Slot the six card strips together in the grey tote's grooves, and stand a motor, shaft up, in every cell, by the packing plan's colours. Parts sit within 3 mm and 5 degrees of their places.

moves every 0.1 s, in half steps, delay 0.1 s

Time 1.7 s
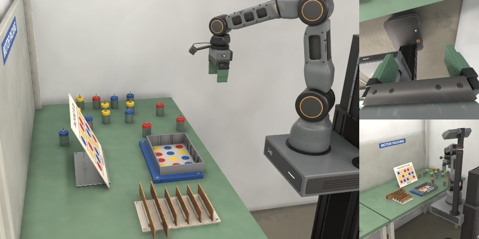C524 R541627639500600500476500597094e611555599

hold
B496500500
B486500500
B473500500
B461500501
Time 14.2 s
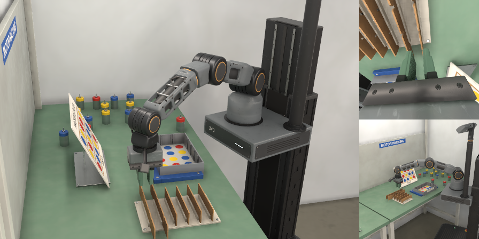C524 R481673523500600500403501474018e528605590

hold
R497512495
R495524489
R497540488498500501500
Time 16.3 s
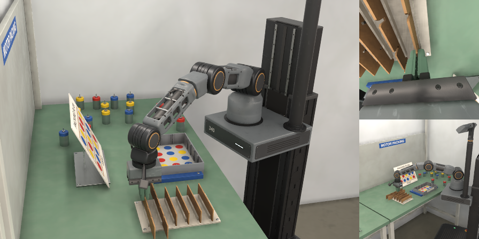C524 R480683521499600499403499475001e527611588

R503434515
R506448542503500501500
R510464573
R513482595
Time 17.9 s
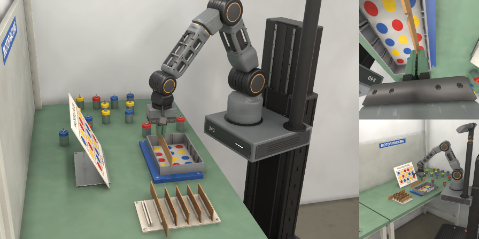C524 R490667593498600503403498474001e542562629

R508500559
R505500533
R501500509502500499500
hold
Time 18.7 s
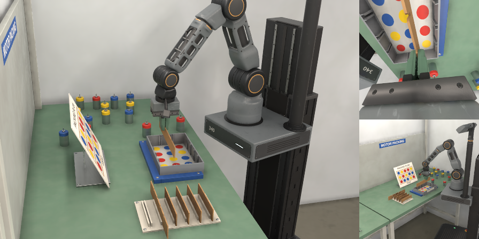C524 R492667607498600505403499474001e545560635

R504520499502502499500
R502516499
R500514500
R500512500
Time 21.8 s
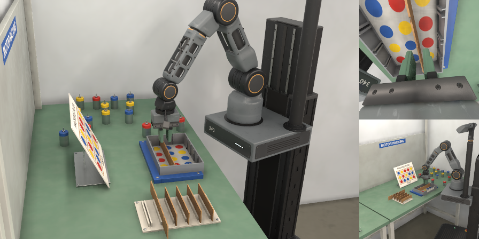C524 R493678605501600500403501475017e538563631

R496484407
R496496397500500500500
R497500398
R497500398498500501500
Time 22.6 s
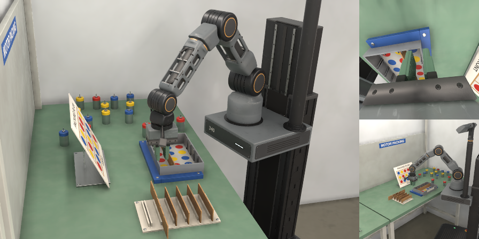C524 R491673560500600500403500475017e536573612

R496502397
R496502400
R496502400
R496504400498500501500
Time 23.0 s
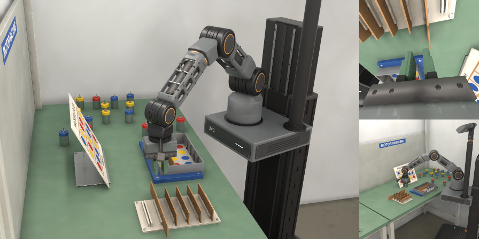C524 R491673537500600500403500475017e534584600

R496510404
R498522432
R498530461
R498520482
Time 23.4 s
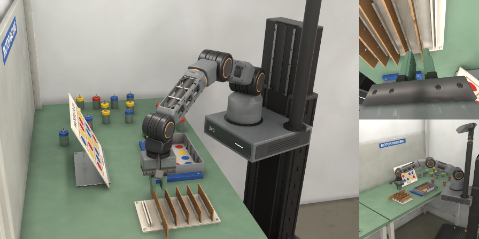C524 R490676519500600500403500475017e533601589

R498508494
hold
hold
R504508481
R508518466
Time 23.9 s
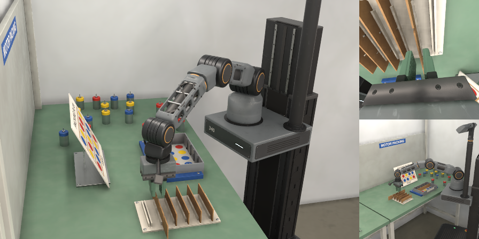C524 R490678517499600499403499475017e532605587

R507534474
R502538489
R501526497
hold
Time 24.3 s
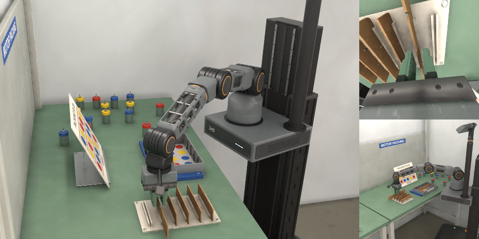C524 R491684512499600500403499475017e532615584

hold
R500498500498500501482
hold
hold
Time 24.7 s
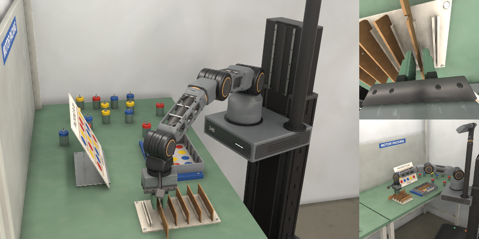C524 R491685512499600499403499475017e532615584

hold
hold
hold
hold
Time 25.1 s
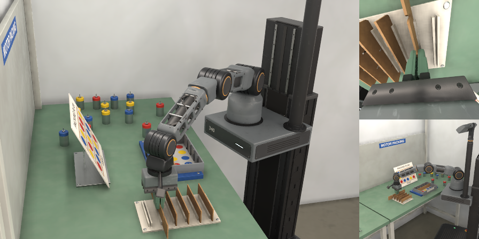C524 R492685512499600499403499475001e532615584

hold
R497472499
R498444501
R500430507
R503434519
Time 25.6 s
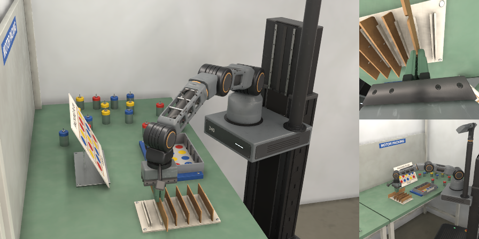C524 R491677512499600499403499475001e533612584

R508452545503498501500
R513470573
R516484593
R518494603503502501500
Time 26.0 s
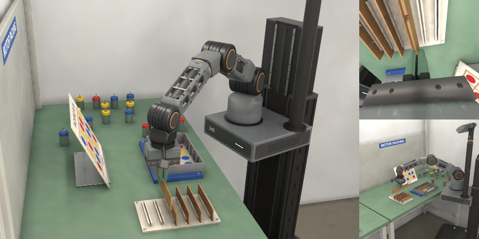C524 R494668524498600499403498474001e535595591

R521500606504500499500
R519500608
R518500606
R519500605504502499500
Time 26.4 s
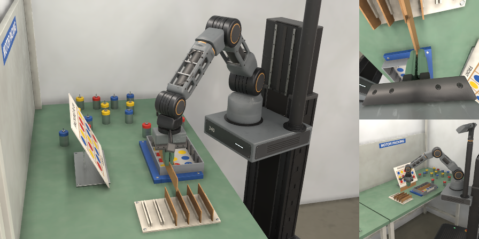C524 R498668548498600500403498474001e539576605

R519500605
R518498606504500499500
R518498606
R519500605
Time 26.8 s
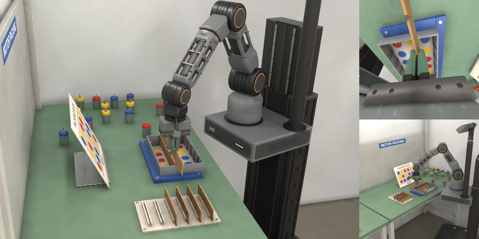C524 R502668571498600502403499475001e544566618

R519500605503500501500
R517502602504500499500
R513512580
R509522554
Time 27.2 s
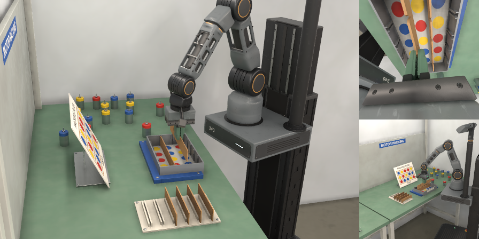C524 R505668591498600504403499475001e549559630

R505518526
hold
hold
hold
hold
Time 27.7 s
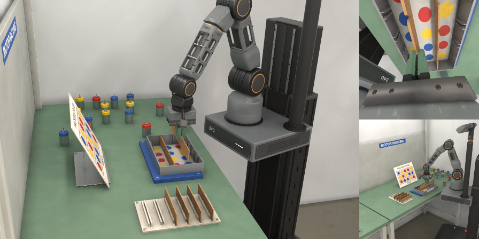C524 R507672599498600505403500475001e549559632

R500506500502500499500
R499512503
R499514503
R501514502
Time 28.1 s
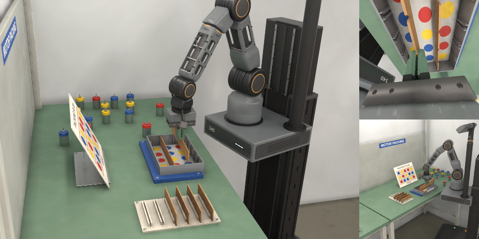C524 R507673599499600505403500475001e548559631

R502512496
R500508493
R499508496496500498500
R500512500492500498500
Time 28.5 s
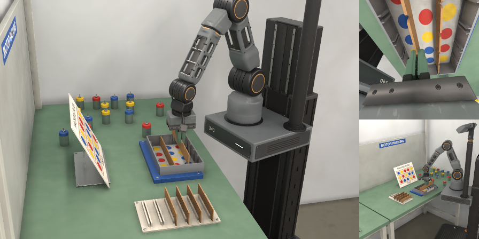C524 R507675598499600506403500474001e547560630

R501520502492500498500
R499528503
R498534501
R501534502
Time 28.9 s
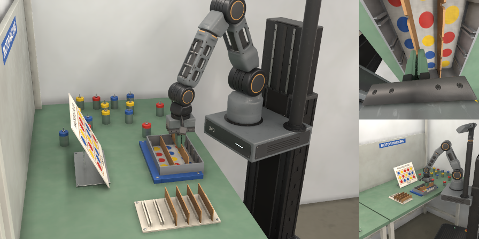C524 R507681599500600501403501474001e544561629

R501530502
R500522500498500501516
R500510500
hold
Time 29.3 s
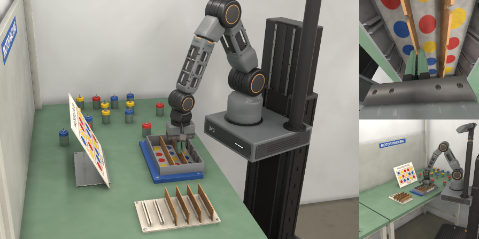C524 R507686599500600500403500474002e540564626

hold
R500500500
hold
hold
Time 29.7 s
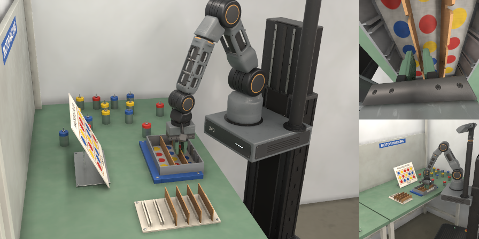C524 R507686599500600500403500474017e540564626

hold
hold
hold
hold
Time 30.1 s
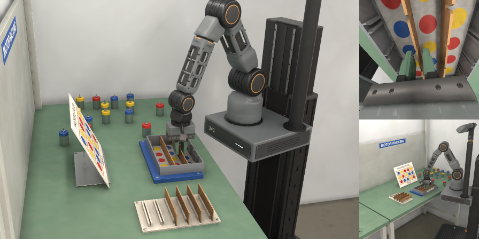C524 R507686599500600500403500474017e540564626

hold
hold
hold
hold
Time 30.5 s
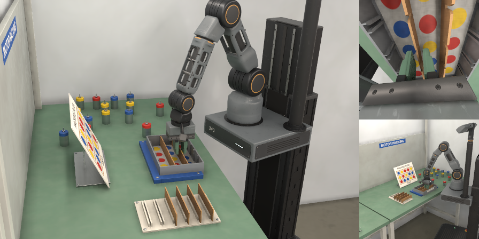C524 R507686599500600500403500474017e540564626

hold
hold
hold
hold
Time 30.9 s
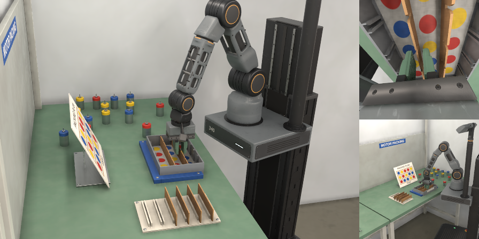C524 R507686599500600500403500474017e540564626

R500474500
R499450496
R504444478
R511452455
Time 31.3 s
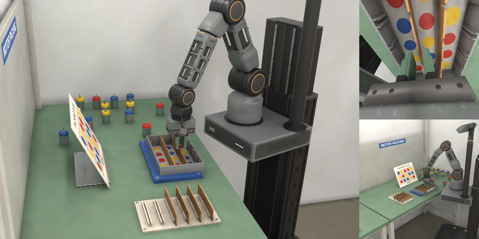C524 R507681599500600500403500474017e543562628

R517468428
R521484412
R523496405
R525500404
